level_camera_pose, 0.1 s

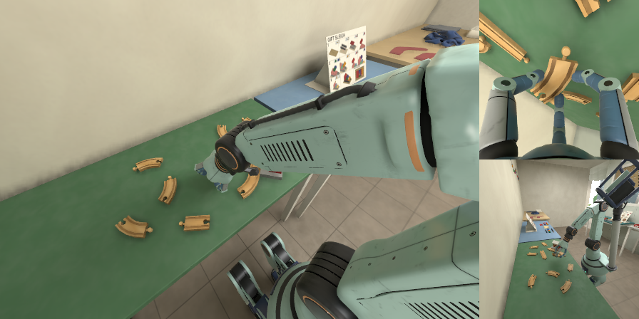R -84 434 312, -35 86 37, -55 13 -82, 46, tips 0 -35 147, 27 15 146, -24 14 146. Base. Camera 504, 0 76 65, 100 0 0
R479609328465586537445513418046t500500500i500500500m500500500 B500500500

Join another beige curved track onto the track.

R484610319478595522483518403031t500505499i498497499m500496499
